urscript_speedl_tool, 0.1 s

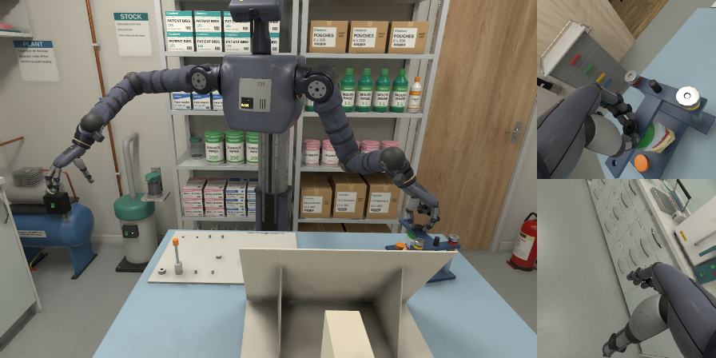R -676 430 1024, 0 100 0, -70 0 -71, 96, tips 15 -12 123, 21 106 124, 4 106 125, -13 107 122, -28 104 102. L 461 479 847, 0 100 0, -95 0 32, 20, tips 15 -29 125, 24 -63 126, 6 -64 126, -10 -40 66, -21 -39 60. Base. Camera 615, 0 37 93, 100 -1 0

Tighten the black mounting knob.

speedl(in_tool([0.000, 0.000, 0.000, 0.00, 0.00, 0.00]), a=5) # right
rq_move(0) # right
set_thumb([0.000, 0.000, 0.000]) # right
set_index([0.000, 0.000, 0.000]) # right
set_middle([0.000, 0.000, 0.000]) # right
set_ring([0.000, 0.000, 0.000]) # right
set_little([0.000, 0.000, 0.000]) # right
speedl(in_tool([-0.001, 0.006, -0.002, -0.08, -0.02, 0.03]), a=5) # left
rq_move(246) # left
set_thumb([0.010, -0.074, -0.025]) # left
set_index([0.002, 0.032, -0.008]) # left
set_middle([0.000, 0.028, -0.016]) # left
set_ring([0.000, -0.001, -0.025]) # left
set_little([0.004, 0.001, -0.025]) # left
set_base([0.000, 0.000, 0.00])
